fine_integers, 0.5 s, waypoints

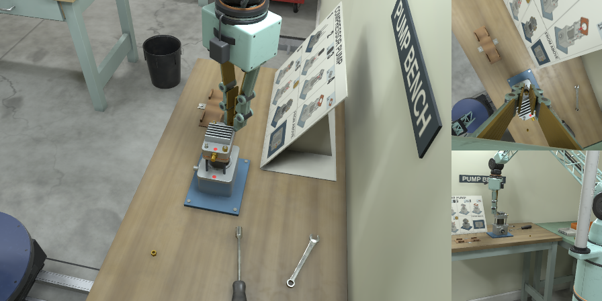R 938 214 187, 0 0 -100, 83 -55 0, 15. Base. Camera 1027 -374 725, -12 67 -74, 98 20 2
93767,21369,18673,-27678,-14829,-11,1457,0,0,0

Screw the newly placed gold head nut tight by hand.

92951,21582,18656,-19983,-24252,20,1459,2,-6,1
